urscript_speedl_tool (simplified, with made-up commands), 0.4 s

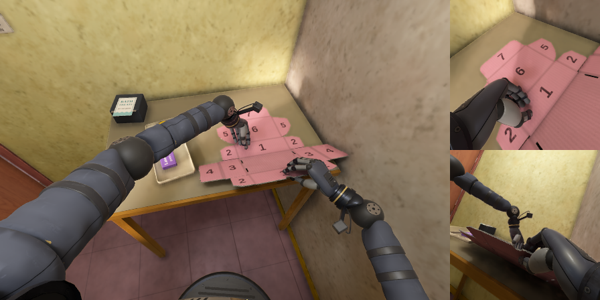R 199 549 336, -65 60 47, -26 -76 60, 0, tips 16 41 123, 23 54 125, 4 53 124, -13 52 121, -27 51 109. L 83 616 506, 27 88 -39, -23 -33 -92, 12, tips 15 -33 124, 21 -61 125, 4 -60 125, -13 -61 121, -28 -63 110. Base. Head 3 52. Camera 1443, 0 79 61, 100 0 0

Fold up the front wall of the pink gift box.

right: speedl(in_tool([-0.018, 0.132, 0.000, 0.61, 0.10, 0.40]), a=5)
right: rq_move(254)
right: set_thumb([0.000, 0.000, 0.000])
right: set_index([0.000, 0.000, 0.000])
right: set_middle([0.000, 0.000, 0.000])
right: set_ring([0.001, 0.005, 0.002])
right: set_little([0.000, 0.000, 0.000])
left: speedl(in_tool([0.000, 0.000, 0.000, 0.00, 0.00, 0.00]), a=5)
left: rq_move(221)
left: set_thumb([0.000, 0.000, 0.000])
left: set_index([0.000, 0.000, 0.000])
left: set_middle([0.000, 0.000, 0.000])
left: set_ring([0.000, 0.000, 0.000])
left: set_little([0.000, 0.000, 0.000])
set_base([0.000, 0.000, 0.000])
set_head([0.00, 0.00])
